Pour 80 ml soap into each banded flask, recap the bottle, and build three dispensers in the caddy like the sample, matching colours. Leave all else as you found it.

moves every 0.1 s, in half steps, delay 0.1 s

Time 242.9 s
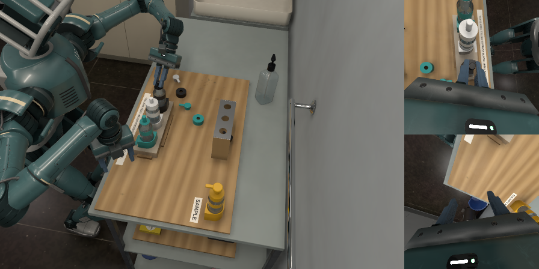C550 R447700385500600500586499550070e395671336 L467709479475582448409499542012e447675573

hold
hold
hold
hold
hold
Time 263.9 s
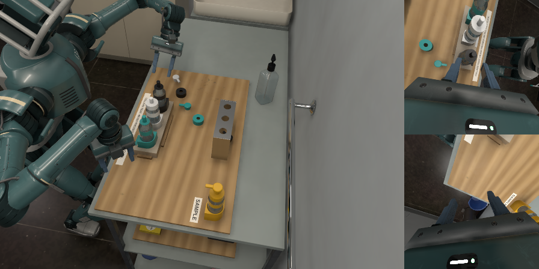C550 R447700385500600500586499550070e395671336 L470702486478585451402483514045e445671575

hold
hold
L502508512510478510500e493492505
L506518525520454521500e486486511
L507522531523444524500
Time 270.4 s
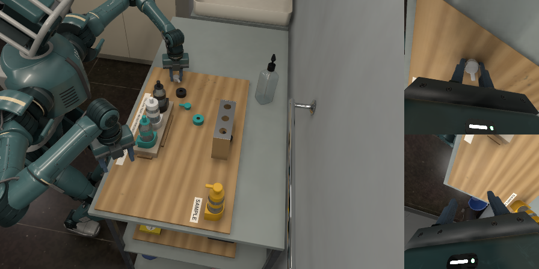C550 R447700385500600500586500550070e395671336 L480746531500600500599500512028e432675586

L499448492500508500500
L495430481500518500500e499474496
L489420463500534500500e510464486
L485416450500550502500
L486416444500556502500
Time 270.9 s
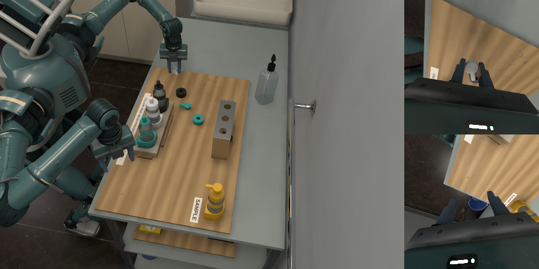C550 R447700385500600500586499550070e395671336 L478728524500600500599500487028e434668584

L486416442500556500500
L486418442500556500500
L485422440500558502500
L485434438500558502500e525456457
L484446434498560500500e525460455
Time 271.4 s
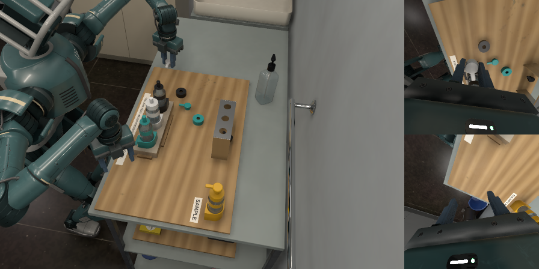C550 R447700385500600500586500550070e395671336 L475706508500600501579501438028e441657574

L484464430498562500500e528470452
L483480428500562500500
L483490426500562500500
L483496424498562500500
L483500424498562500500
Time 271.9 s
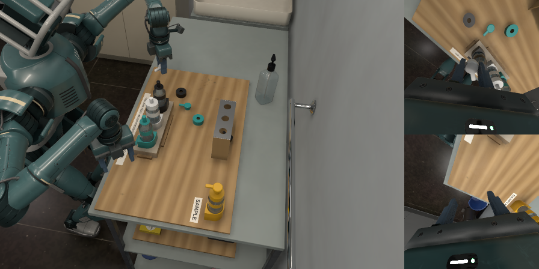C550 R447700385500600500586500550070e395671336 L470700488500600500531500405028e449651559

L482502422500564500500
L482500422500564500500
L483500424500564500500e525494433
L483500424498562500500e520494431
L483500428498558500500
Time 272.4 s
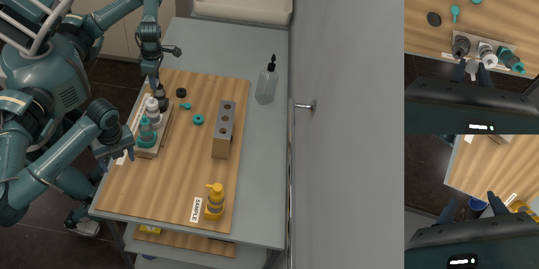C550 R447700385500600500586500550070e395671336 L465700467500600501472501404028e457649541

L486500446500544500500
L492500465500530500500
L497500484498514500500
hold
hold
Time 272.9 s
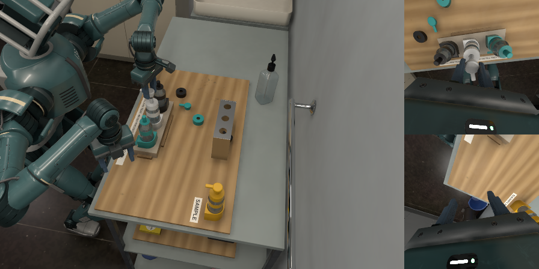C550 R447700385500600500586500550070e395671336 L463700458500600500450500414028e459650533

hold
hold
hold
hold
hold
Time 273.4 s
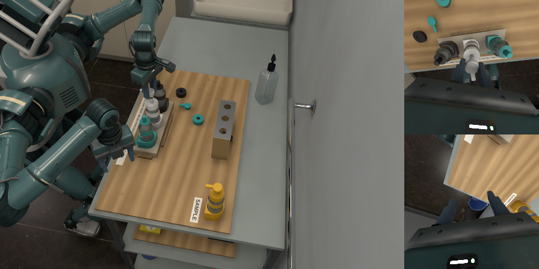C550 R447700385500600500586499550070e395671336 L463700459500600500450500413028e459650533

hold
hold
hold
hold
hold
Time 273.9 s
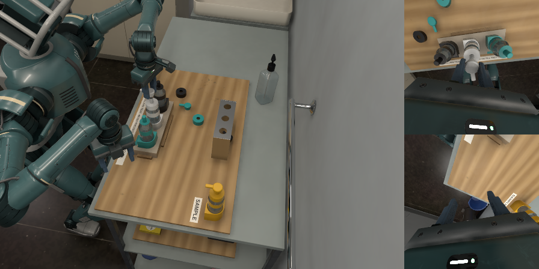C550 R447700385500600500586499550070e395671336 L463700459500600500450500413028e459650533

hold
hold
hold
hold
hold
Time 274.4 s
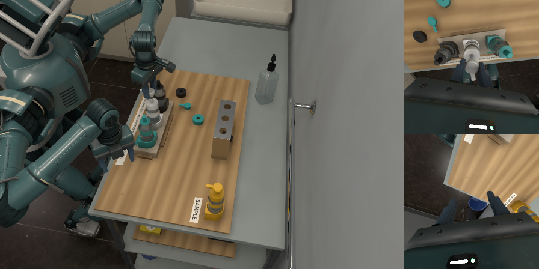C550 R447700385500600500586499550070e395671336 L463700459500600500450500413028e459650533

hold
hold
hold
hold
hold
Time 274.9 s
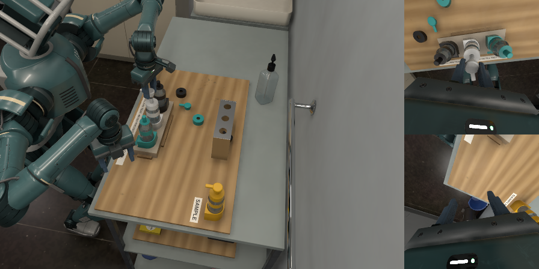C550 R447700385500600500586499550070e395671336 L463700459500600500450500413028e459650533

hold
hold
hold
hold
hold
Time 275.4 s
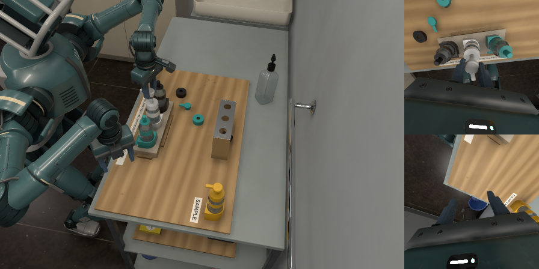C550 R447700385500600500586499550070e395671336 L463700459500600500450500413028e459650533

hold
hold
hold
hold
hold
